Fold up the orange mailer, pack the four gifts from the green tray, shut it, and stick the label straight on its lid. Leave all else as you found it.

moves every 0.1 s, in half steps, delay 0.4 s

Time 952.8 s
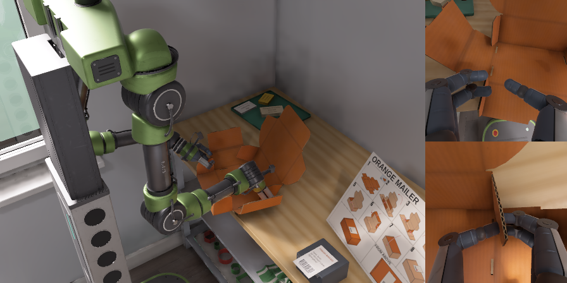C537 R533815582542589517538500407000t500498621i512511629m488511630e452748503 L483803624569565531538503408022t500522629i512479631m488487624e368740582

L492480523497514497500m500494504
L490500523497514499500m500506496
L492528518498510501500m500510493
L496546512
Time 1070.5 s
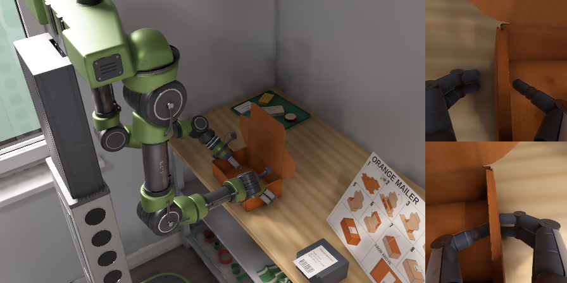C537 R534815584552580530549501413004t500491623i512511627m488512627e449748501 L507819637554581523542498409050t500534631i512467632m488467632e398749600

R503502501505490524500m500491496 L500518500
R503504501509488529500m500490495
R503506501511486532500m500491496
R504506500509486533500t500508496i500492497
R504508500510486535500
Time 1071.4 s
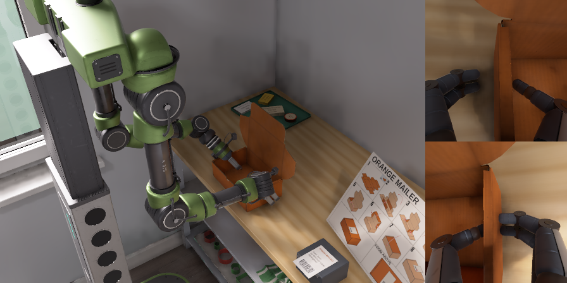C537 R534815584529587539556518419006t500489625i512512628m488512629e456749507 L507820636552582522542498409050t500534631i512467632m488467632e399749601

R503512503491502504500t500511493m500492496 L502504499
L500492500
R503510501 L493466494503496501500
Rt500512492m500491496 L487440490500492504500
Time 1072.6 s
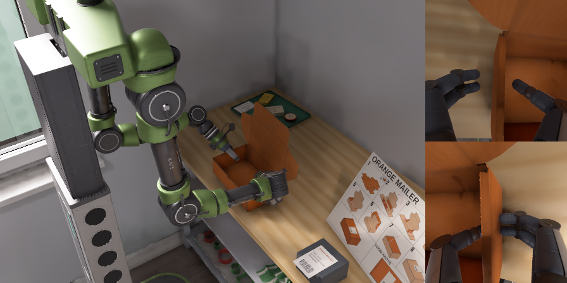C537 R534816584514591539556525421007t500489625i512512628m488512629e462749510 L503803632543586525549501413050t500534631i512467632m488467632e392748598

L508452430499494535500
L507456432496494534500
L505468453497496525500
hold
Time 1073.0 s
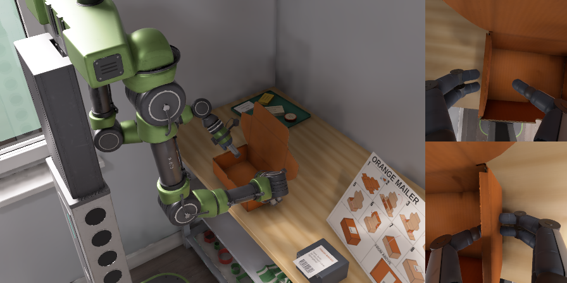C537 R534816584514591539556525421007t500489625i512512629m488512628e462749510 L503794622527593526552509415050t500534631i512467632m488467632e397749601

R497508503500500500500 L499494492
R497508503
hold
hold
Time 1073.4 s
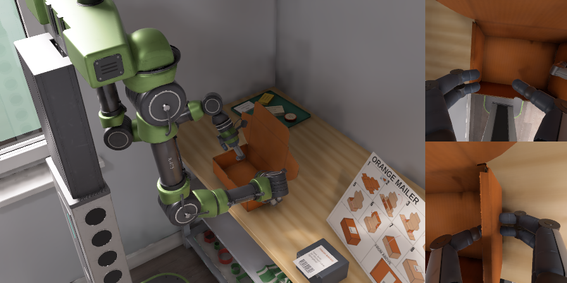C537 R534816584514591539556525421006t500489624i512512629m488512628e462749510 L504787612510596526552517417050t500534631i512467632m488467632e405749603

hold
hold
L501500502
L501500504
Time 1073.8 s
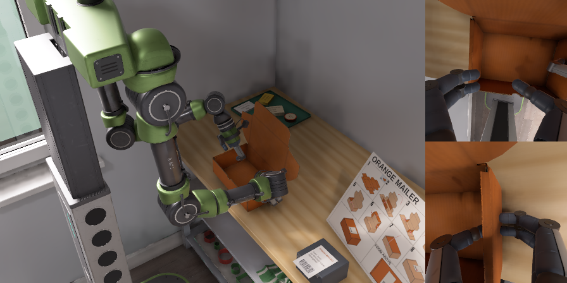C537 R534816584515591539555525421006t500489624i512512629m488512628e462749510 L503787612509596525552517417050t500534631i512467632m488467632e406749603

hold
hold
hold
hold
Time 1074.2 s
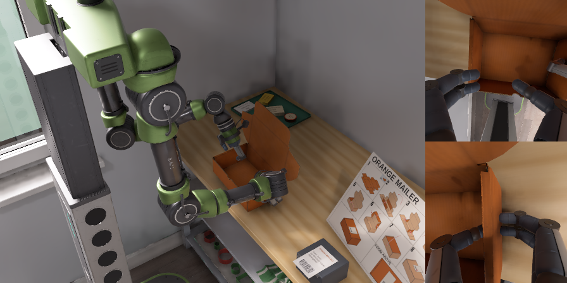C537 R534816584515591539555525421006t500489624i512512629m488512628e462749510 L504787612509596525552517417050t500534631i512467632m488467632e406749603

Lt500506506i500495505m500495505
Lt500519514i500482513m500482513
Lt500532515i500473515m500473515
Rm500491497 Lt500532510i500469510m500469510
Lt500520503i500480504
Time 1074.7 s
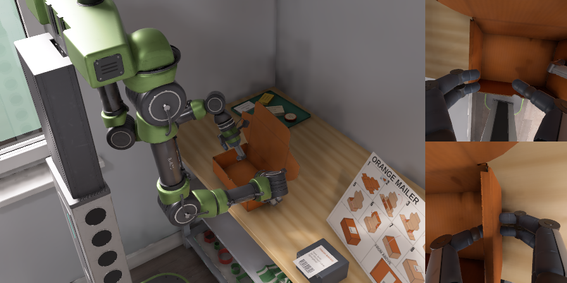C537 R534816584515591539555525421006t500489624i512512629m488512628e462749510 L504787612509596525552517417052t500535632i512466633m488466633e406749603

Lt500512499i500488500m500488500
Li500493499m500493499
hold
Rt500508495i500494498m500493497
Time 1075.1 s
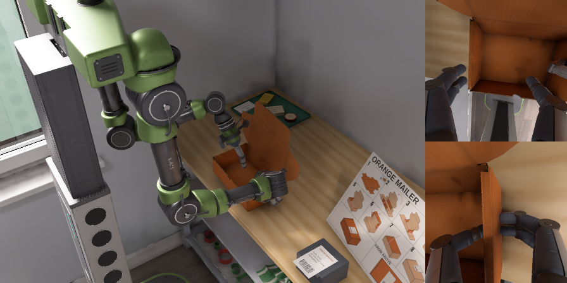C537 R534816584515591539555525421006t500489624i512512629m488512629e462749510 L504787612509596525552517417120t500570647i512433647m488433647e406749603

R496504501t500503498i500498499m500497499
R496502501t500501500i500499500m500499500
R498508501496500501500t500501500
R497516499496500500500t500501500m500499500 L497500499
R499524498500500500500
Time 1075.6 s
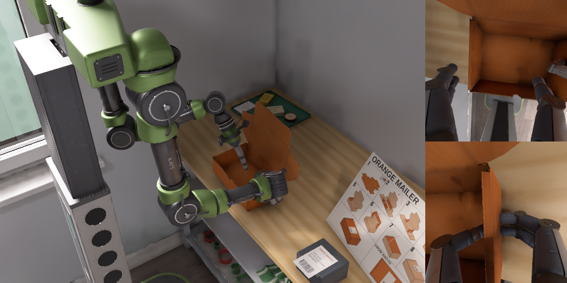C537 R534816584515591539555525420006t500489624i512512629m488512629e462749510 L504787612509596525552517417126t500575645i512426646m488426646e406749603

R499526498506498504500
Rt500502499
R499512496t500503498
Rt500504498
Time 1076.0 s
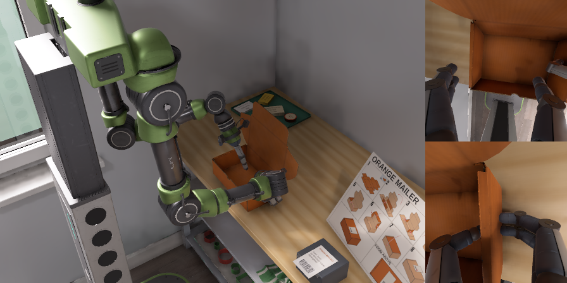C537 R534817584514592537555523420008t500488625i512512629m488512629e462749510 L504787612509596525552517417126t500575645i512426646m488426646e406749603

hold
Rt500505498
hold
Rt500505497m500498499
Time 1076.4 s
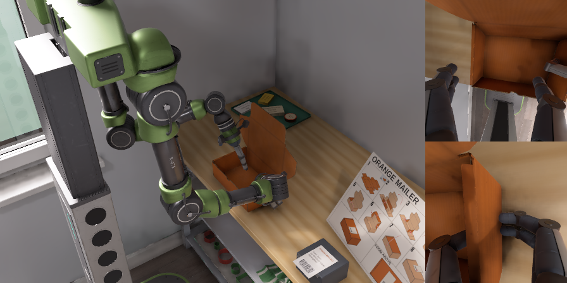C537 R534820584513591539556526421009t500487625i512512629m488513629e464748510 L504787612509596525552517417126t500575645i512426646m488426646e406749603

Rt500506497
L499498498
Rm500497499
hold
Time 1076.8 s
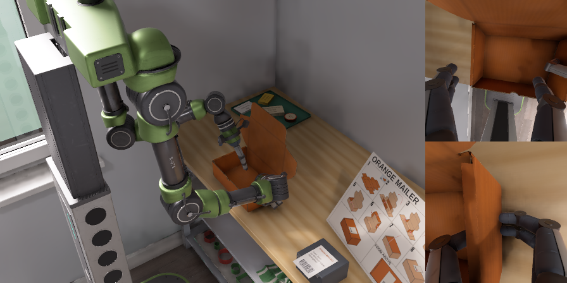C537 R534820584513591539556526421008t500488625i512513629m488513629e464748510 L504787612509596525552517416126t500575645i512426646m488426646e406749603

hold
Rt500506497i500498500
Rm500496499 L497496488503498503500
R497504499497500499500 L499494470506496509500
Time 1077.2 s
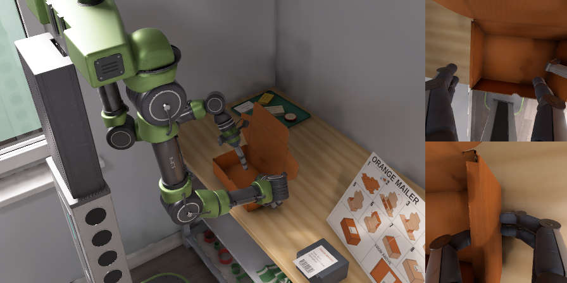C537 R534820584513591539556526421008t500489624i512513630m488513629e464748510 L504787612509596525552517417126t500575645i512426646m488426646e406749603

R497504499496502500500 L500490452510496513500
R498504501494502500500i500497499 L502488445510496515500
R497504499491502499500 L502488441511496517500
R498504501491502499500m500495498 L502488441511496517500
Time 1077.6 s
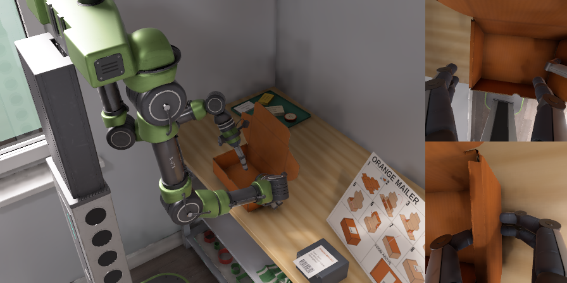C537 R534820584513591539555526421007t500489624i512513630m488513629e463748510 L503786611507596527553519417126t500575645i512426646m488426646e407749603

R496502501493502499500 L503490443511496517500
R496502500496502500500i500496499 L505496448511496517500
R497502499496502500500m500494498 L509504453509498516500
L512512461508498514500
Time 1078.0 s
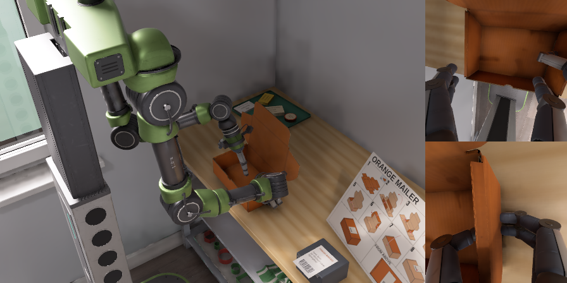C537 R534820584514593534555522419007t500490624i512513630m488513629e463748511 L504785601497594533552530420126t500575645i512426646m488426646e413748601

L515516468506498510500
Rm500494497 L517520472506498510500
L514518477
Ri500496498 L509512486504500505500
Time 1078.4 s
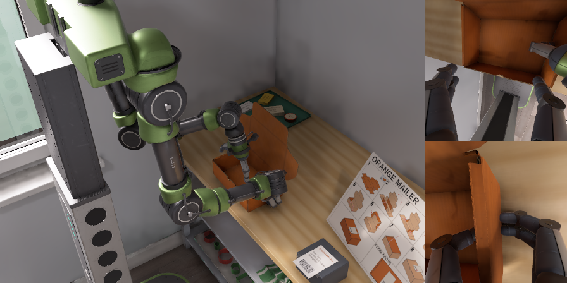C537 R534820584515594531554519418006t500490624i512513630m488513630e463748511 L505785593487591539550539423126t500575645i512426646m488426646e420747599

Rm500493496 L501506493501500502500
L499500498
hold
hold
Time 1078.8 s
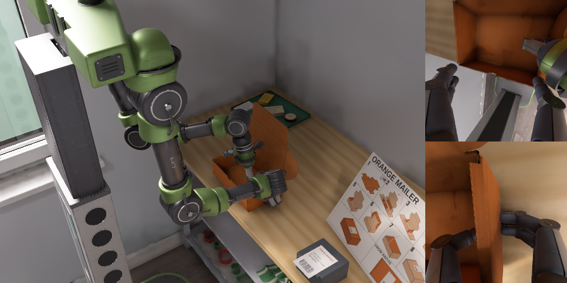C537 R534820584515594531554519418006t500490624i512513630m488513630e463748511 L508788589482589542549545425126t500575645i512426646m488426646e426745597

Ri500495498
hold
R497502499506498504500m500493495
R497500499512496508500
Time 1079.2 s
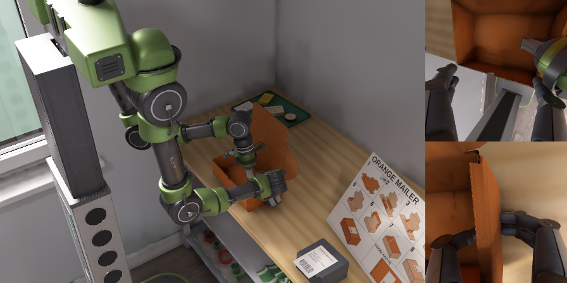C537 R534820584515594531554519418006t500490624i512513630m488513630e463748511 L508788589482589541549545425126t500575645i512426646m488426646e426745597

R497498499517494510500m500492495
R497496499516494509500t500505498
R497498499506498504500
R498498501497502497500m500492495
R498498501494502496500i500495497
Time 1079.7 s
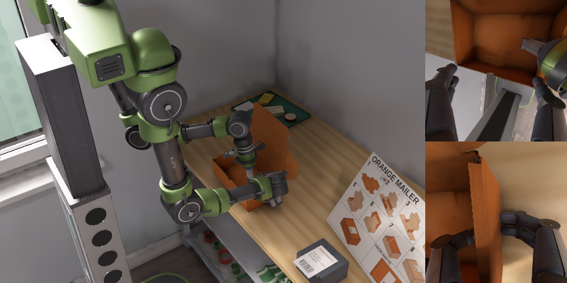C537 R534820584511593536554524420007t500489624i512513630m488513629e464748511 L508788589482589541549544425126t500575645i512426646m488426646e426745597

Rt500505497
Ri500495497
Rm500491494
hold
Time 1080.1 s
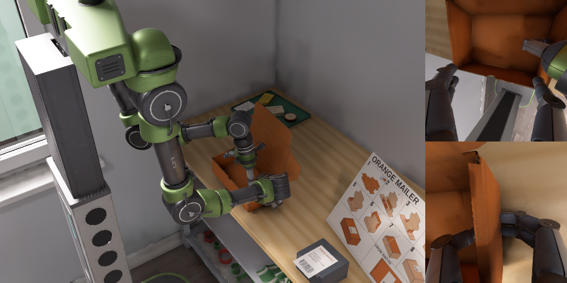C537 R534819584511592537555526420007t500489625i512513630m488513629e464748511 L508788589482589541549545425126t500575645i512426646m488426646e426745597

Ri500494497
hold
hold
hold
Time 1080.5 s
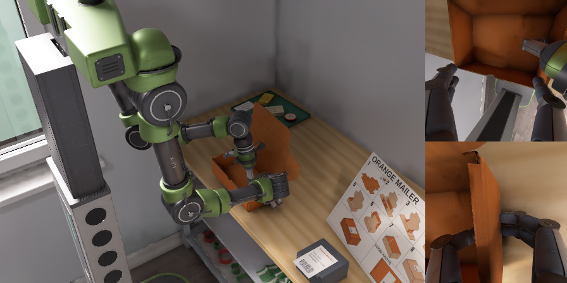C537 R534820584511593536555525420007t500489624i512513630m488513629e464748511 L508788589482589541549545425126t500575645i512426646m488426646e426745597

hold
R496496501 L498500501
Rm500490494
Rt500505496i500494496
R496498500
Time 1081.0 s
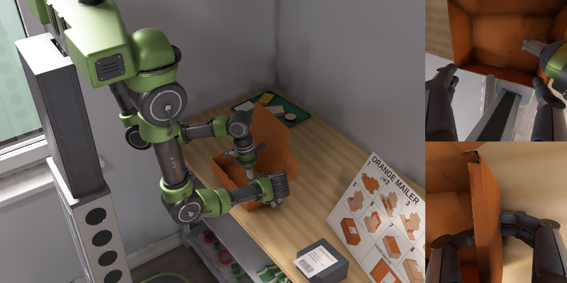C537 R534819584511592536555525420007t500489624i512512630m488513629e464748511 L508788589482589541549545425126t500575645i512426646m488426646e426745597

hold
hold
Rt500506497m500491494
hold
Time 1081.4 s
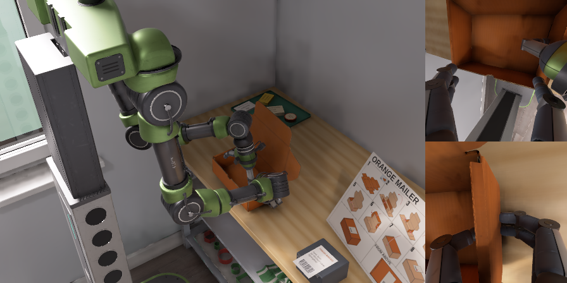C537 R534819584511593536555525420006t500489624i512512629m488512629e464748511 L508788589482589541549545425126t500575645i512426646m488426646e426745597

L497500497501500497500
L499500492504498494500
L500502485505498491500
L501502482507498491500
Ri500495497 L500504485505498491500
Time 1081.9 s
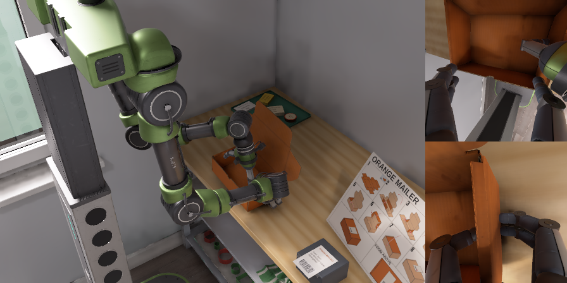C537 R534819584511593536555525420006t500489624i512512629m488512629e464748511 L508788589482589541549545425126t500575645i512426646m488426646e426745597

Rt500507497 L499508492
L497512497
L497512499
L496510501
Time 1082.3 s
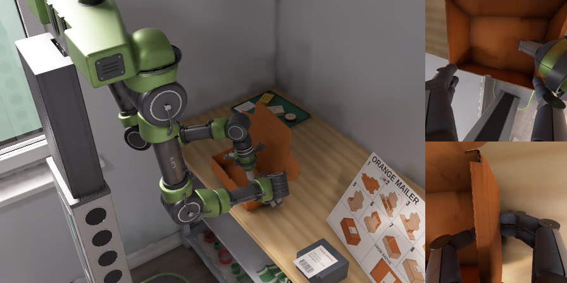C537 R534819584511593536555525420006t500489624i512512629m488512629e464748511 L509788587486589544552545427126t500575645i512426646m488426646e425745596

L494508507
L489508511
L488508513
L488508513t500499501
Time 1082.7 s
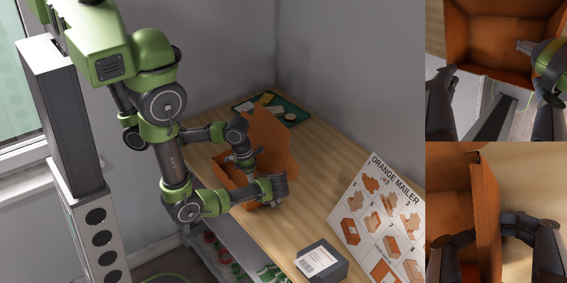C537 R534819584511593536555525420006t500489624i512512629m488512629e464748511 L509790586487589544553544427126t500575645i512426646m488426646e424746596

Rt500507496 L488508513
L490508513
Rt500507495 L491508510t500496502
Rm500490494
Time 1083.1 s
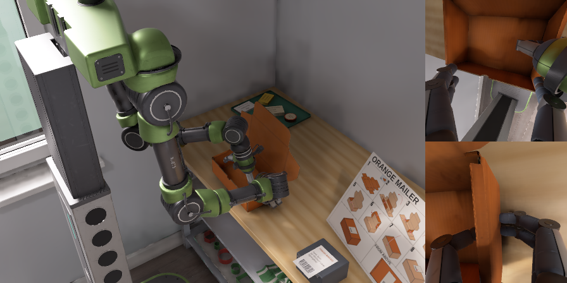C537 R534819584511592536555525420006t500489625i512512629m488512629e464748511 L508790587488589543553542427126t500577645i512426646m488426646e422746597

hold
Rt500508494 Lt500496501
Lt500496501
Rt500509493
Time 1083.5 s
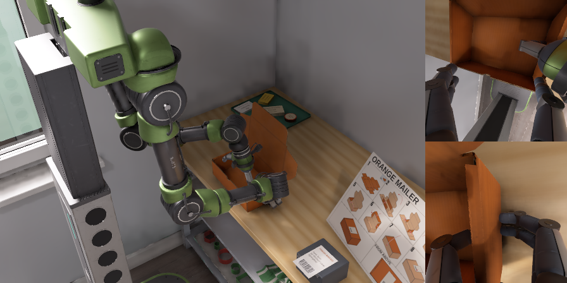C537 R534819584511593536555525420007t500488625i512512629m488512629e464748511 L507790588489590543553542426126t500577645i512426646m488426646e421746597

hold
hold
Rt500508493i500496498m500491494 L494504502t500497502
R498498501 L494502502
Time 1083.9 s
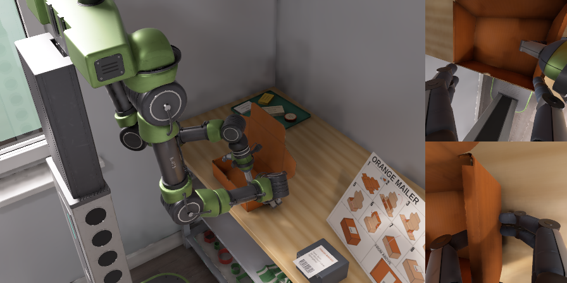C537 R534819584511593536555524420008t500488625i512512629m488512629e464748511 L507790589489590543553542426126t500575645i512426646m488426646e421746597

R498500501t500508492m500492494 L496500501
Ri500497498 L496498501
L494498502
L493498505
Ri500498499m500493496
L494500507
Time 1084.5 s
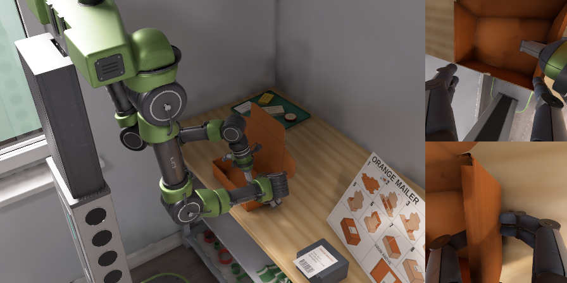C537 R534820584511593536555524420008t500488625i512512629m488512628e464748511 L507790589488589543553542427126t500575646i512426646m488426646e421746597

Ri500498500
hold
Rm500494497 Lt500497500
Ri500498500
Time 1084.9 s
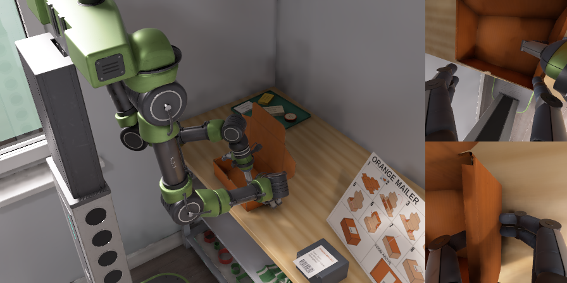C537 R534820584511593536555525420008t500488624i512513628m488512627e464748511 L507790589488589544553543427126t500575646i512426646m488426646e421746597

Ri500498501 L496500501
Rt500509494m500494498 Lt500497501
hold
hold
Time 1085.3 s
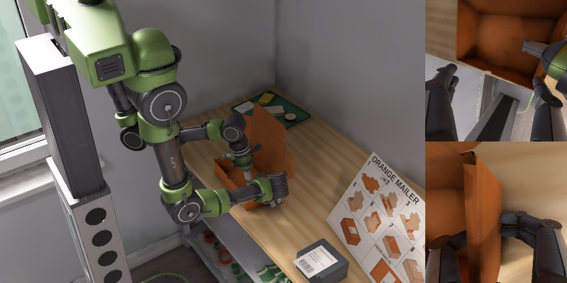C537 R534820584511593536554525420008t500488624i512513628m488512628e464748511 L507790589487589544553544427126t500575645i512426646m488426646e421746597

R499498498497500499500m500495498 Lt500497502
R500498500494502496500
R498500501491504493500
R498500501491504493500m500495499 L497498499
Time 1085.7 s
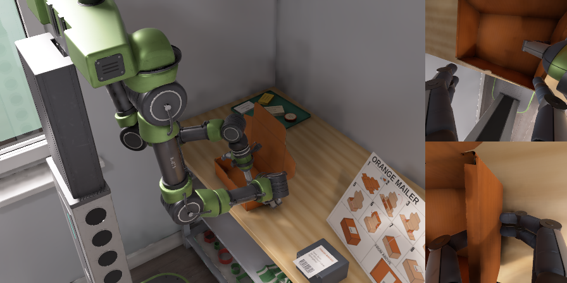C537 R534820584511593536554525420008t500488624i512514630m488513628e464748511 L507790590487589544553544427126t500575645i512426646m488426646e421746597

R498500501493502494500 L497496499
L498492501
Rm500495499 L497492503t500499500
Rt500506495 L495494504t500502499
